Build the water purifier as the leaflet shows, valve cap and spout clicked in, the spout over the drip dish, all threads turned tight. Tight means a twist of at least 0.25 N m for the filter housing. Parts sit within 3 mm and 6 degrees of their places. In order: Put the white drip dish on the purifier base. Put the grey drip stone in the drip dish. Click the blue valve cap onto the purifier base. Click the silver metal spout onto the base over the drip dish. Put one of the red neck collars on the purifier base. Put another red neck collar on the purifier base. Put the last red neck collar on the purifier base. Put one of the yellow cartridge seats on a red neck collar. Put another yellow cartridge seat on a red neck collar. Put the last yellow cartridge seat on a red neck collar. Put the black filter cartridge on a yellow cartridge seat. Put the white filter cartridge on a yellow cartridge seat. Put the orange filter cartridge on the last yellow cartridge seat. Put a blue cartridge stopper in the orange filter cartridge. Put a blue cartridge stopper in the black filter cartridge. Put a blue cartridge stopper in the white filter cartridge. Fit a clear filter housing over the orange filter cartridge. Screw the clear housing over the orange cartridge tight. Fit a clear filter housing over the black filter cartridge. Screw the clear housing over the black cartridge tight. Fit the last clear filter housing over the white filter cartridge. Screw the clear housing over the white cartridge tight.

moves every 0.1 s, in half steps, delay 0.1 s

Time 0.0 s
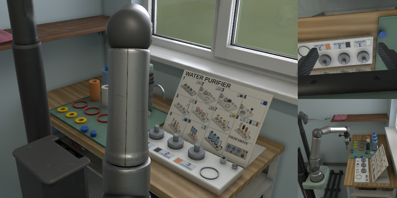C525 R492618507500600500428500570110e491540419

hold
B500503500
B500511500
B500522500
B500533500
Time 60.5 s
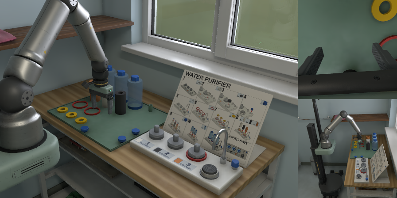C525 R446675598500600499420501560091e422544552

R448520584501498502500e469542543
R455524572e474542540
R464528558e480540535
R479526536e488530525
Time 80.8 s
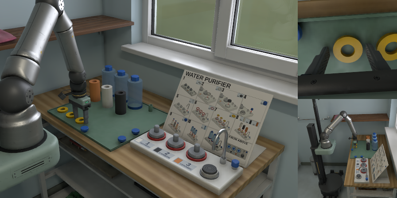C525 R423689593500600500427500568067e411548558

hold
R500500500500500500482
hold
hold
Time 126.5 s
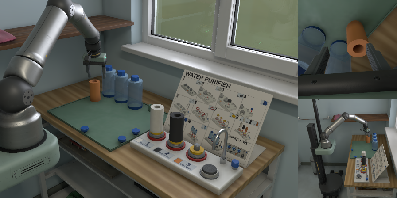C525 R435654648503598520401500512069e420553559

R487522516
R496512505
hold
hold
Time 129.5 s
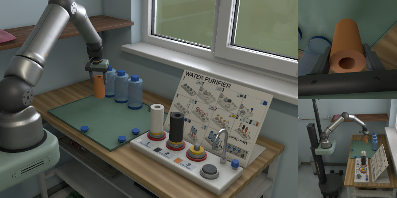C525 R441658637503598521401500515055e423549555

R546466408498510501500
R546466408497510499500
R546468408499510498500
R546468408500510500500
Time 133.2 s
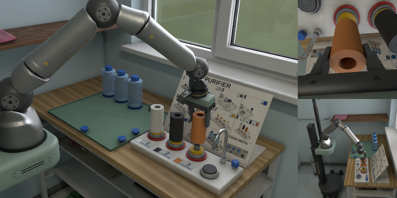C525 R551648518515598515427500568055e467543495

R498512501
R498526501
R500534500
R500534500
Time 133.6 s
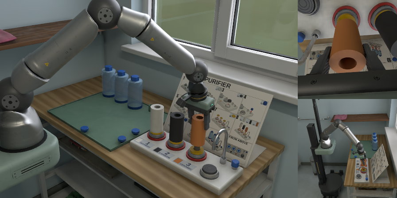C525 R551652518515598515427500568055e468544496

R500530500
R500522500
R500512500
hold
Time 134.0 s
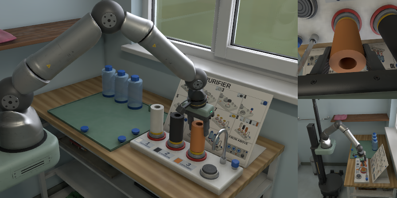C525 R551659518514598515427500568055e471547496

hold
R498500501500500500513
hold
R500498500
hold
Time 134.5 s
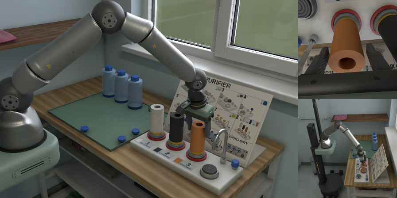C525 R551659518514598515427500568068e471547496

R500498500
R500486500
R497468499
R489444502e473470506
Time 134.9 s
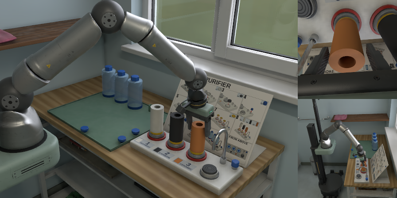C525 R551656518515598515427500568068e469545496

R475430505501500502496
R442448511499500503500
R411476515495500503495
R395496520495500503500
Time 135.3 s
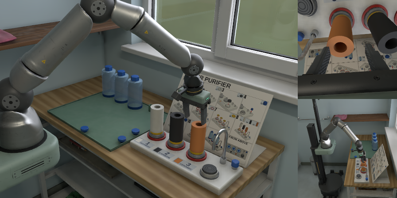C525 R544645519514598515427500568064e462537496

R394504521496500505495
R399508525495500506500
R401508536495500506496
R407510549495500506500
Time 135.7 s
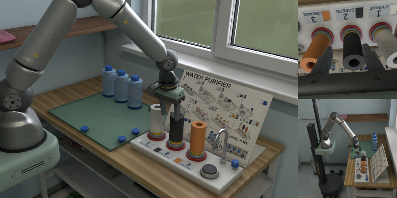C525 R518645525510599511427500568050e446526501

R415510560496500505500
R428510576496500505500
R440510587495500506500
R453514595495500506500
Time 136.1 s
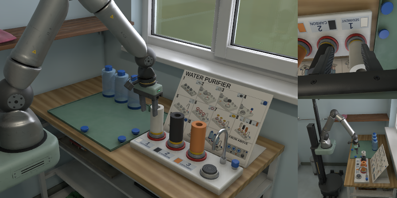C525 R502647537508599508427500568051e440524506

R463524595496500505500
R468544585496500505500
R473566571495500503500
R483584553495500503500
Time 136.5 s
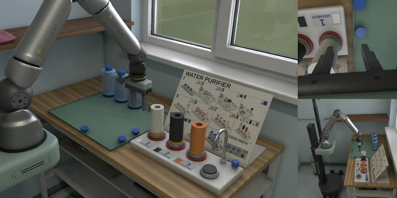C525 R493653557504600504427500568051e440529519

R488594535496500505500
R492590520498500504500
R497578509
R498554504500500500500
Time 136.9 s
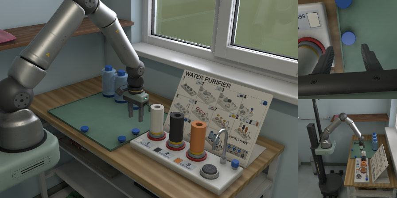C525 R489673566500600500427500569051e447541532

R500532500
R500514500
hold
hold
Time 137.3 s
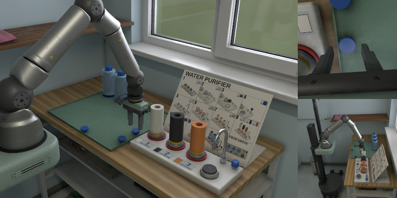C525 R489681566500600500427500569051e450547535

R499512498
R499524498
R500526500
R501522502
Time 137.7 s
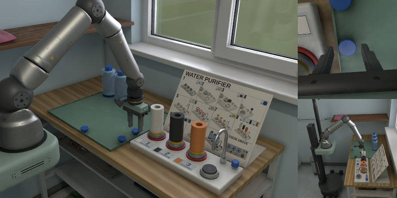C525 R489685566500600500427500569051e452549536

R500514500
hold
hold
R500500500500500500481
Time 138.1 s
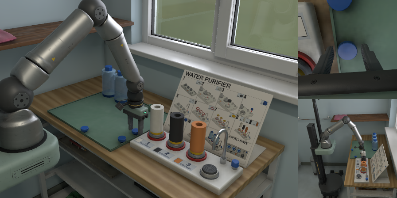C525 R489687566500600500427500569051e453551537

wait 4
R500500500500500500496
hold
hold
R500486500
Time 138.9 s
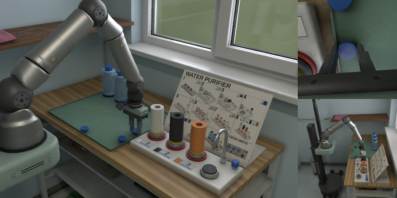C525 R489687566500600500427500569035e453551537

R500466500
R502438499
R503416498
R507402493
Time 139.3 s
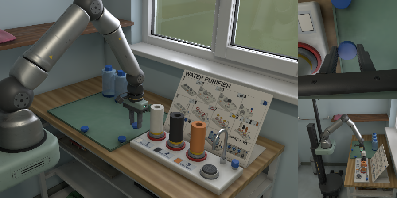C525 R489674566501600500427500569035e448542532

R512398489
R519398485
R524400479
R534406472
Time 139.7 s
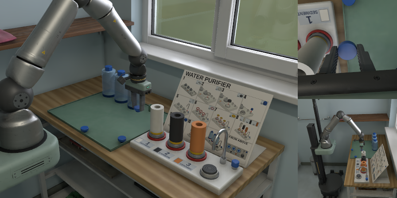C525 R493654563501600500427500568035e442533525

R544414465
R555428456
R565442446
R573462441
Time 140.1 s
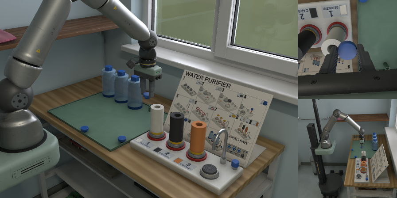C525 R505635553500600500427500569035e440527514

R580480436
R582494435
R580502433
R580508433
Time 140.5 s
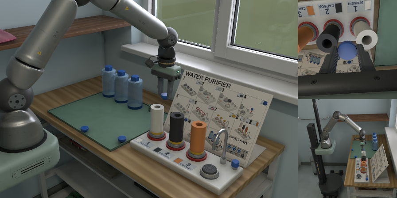C525 R523632538500600500427500569035e449531510

R583510434
R583514434
R577518436
R568522444
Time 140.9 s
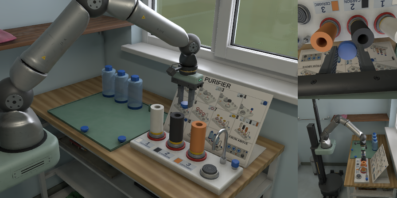C525 R539635526500600500427500569035e458537506

R555526456
R535526474
R515520487
R505510497
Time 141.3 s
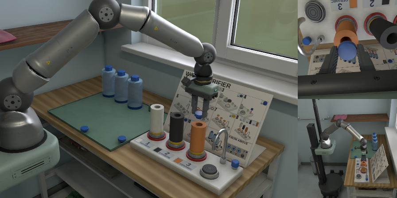C525 R550640517500600500427500569035e468545503

R502504499
hold
hold
R498508501
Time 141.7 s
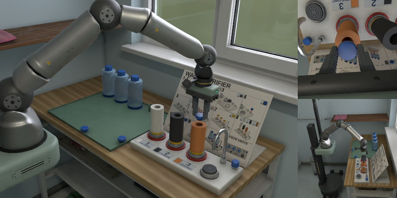C525 R550641517500600500427500569035e468546503

R498518501
R500528500
R500530500
R500526500
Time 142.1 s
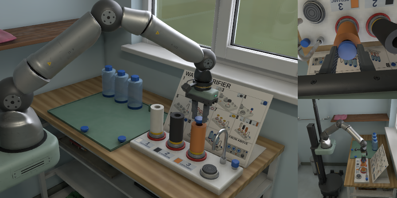C525 R550646517500600500427500569035e469547503

R500518500
hold
R500502500
hold
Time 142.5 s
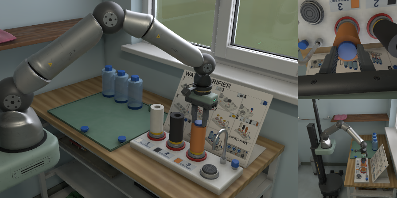C525 R550649517500600500427500569035e470549503

hold
R500500500500500500513
hold
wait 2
R500492500
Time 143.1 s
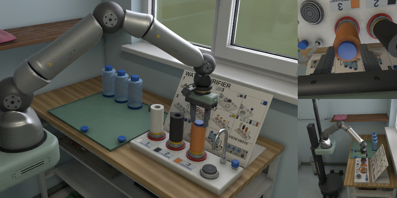C525 R550649517500600500427500569048e470549503

R500480500
R481472508
R450472522498500501500
R423480536497500502500e449452525
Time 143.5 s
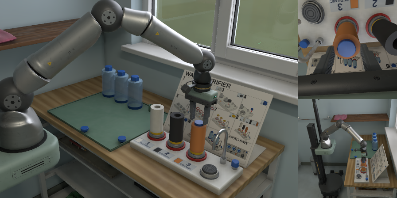C525 R547645518500600500427500569048e466544504

R410492542496500505500e447454529
R406502542495500506503
R406508540495500506500
R406512542496500505500
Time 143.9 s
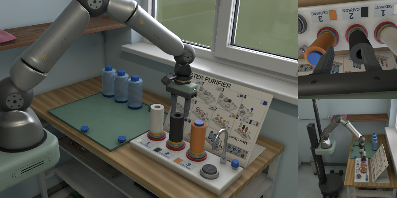C525 R530643526498600497427500569051e457536509

R406512542496500505500
R406512542495500506500
R406516542495500506500
R409524540495500506500
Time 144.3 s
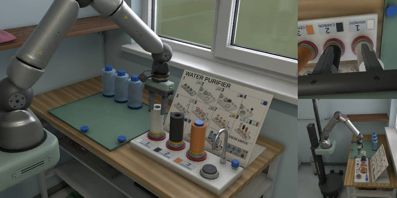C525 R508646535494600493427500569051e447530513

R410534539495500506500
R417546537496500505500
R422558534496500505500
R434570528495500506500
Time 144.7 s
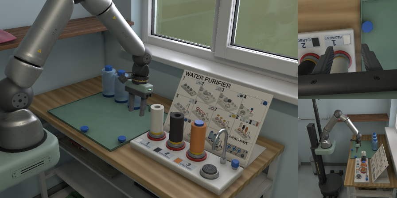C525 R488653544490599490427500569051e441529519

R448582523495500506500
R464586518496500505500
R478578510497500502500
R491562504498500501500
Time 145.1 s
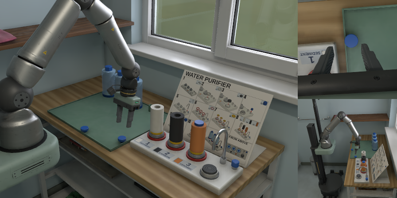C525 R476671549486598486427500569051e444537529

R496540501
R500520500
R500508500
hold
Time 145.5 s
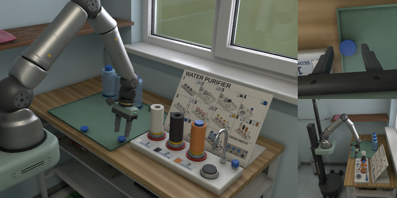C525 R475681549486598485427500569051e448543534

hold
hold
R501512502
R501524502
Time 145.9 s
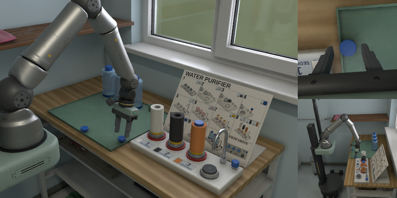C525 R475681549486598485427500569051e448543534

R500526500
R500522500
hold
R500504500
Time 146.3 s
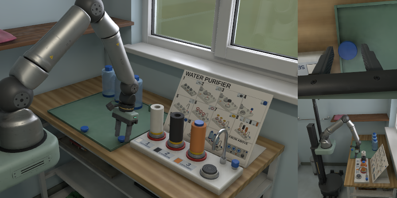C525 R475686549486598485427500568051e450547536

R500500500500500500481
hold
hold
hold
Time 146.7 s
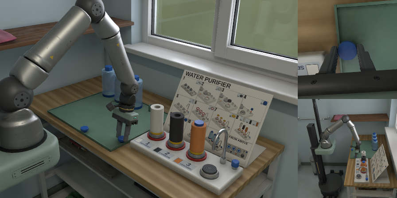C525 R475686549486598485427500569035e451548536

hold
R500500500500500500495
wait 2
R500484500
R500464500
R503436498
R511412498
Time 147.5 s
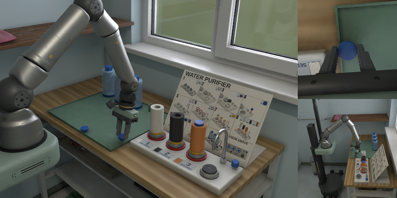C525 R475683549486598485427500569035e449545535

R520398494
R532398490
R549406486
R564416483
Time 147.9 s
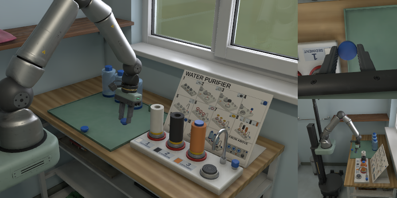C525 R479661548486598485427500568035e441533525

R576428480
R588442476
R596458474
R600468473
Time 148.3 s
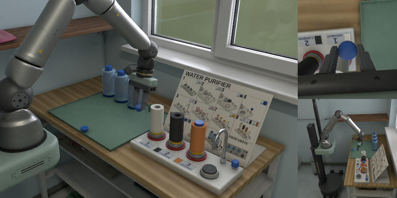C525 R499644543486598485427500569035e445531518

R602474472
R602480472
R592490476
R579500480
